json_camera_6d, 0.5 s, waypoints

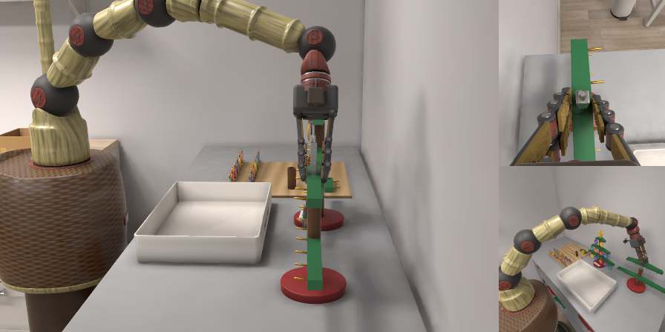R 131 10 1142, -5 97 -24, -99 -2 11, 27. Base. Camera 1410, -3 -96 -26
{"arm": {"position": [0.131, 0.010, 1.142], "rotation": [-0.100, -0.247, -0.964, -0.994, -0.022, 0.108], "gripper": 0.027}, "base": [0.000, 0.000, 0.000]}

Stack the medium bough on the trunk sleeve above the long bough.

{"arm": {"position": [0.132, 0.043, 1.150], "rotation": [-0.100, -0.247, -0.964, -0.994, -0.019, 0.108], "gripper": 0.019}, "base": [0.000, 0.000, 0.000]}
